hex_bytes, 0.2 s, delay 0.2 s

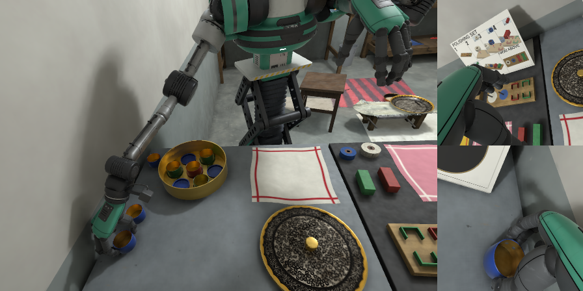R -338 561 291, -1 100 1, -56 0 -83, 49, tips 15 11 125, 24 75 126, 6 75 126, -10 40 66, -21 39 59. L 273 202 446, 0 100 0, -29 0 96, 96, tips 15 12 123, 21 -106 124, 4 -106 125, -13 -107 122, -28 -104 102. Base. Camera 586, -8 64 76, 99 12 0

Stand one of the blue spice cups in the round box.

800800800800800800A8880D8597FF7F47DB7FE8007D17F28008007DB8148007E5800800800800800800000800800800800800800800800800800800800800800800800800800
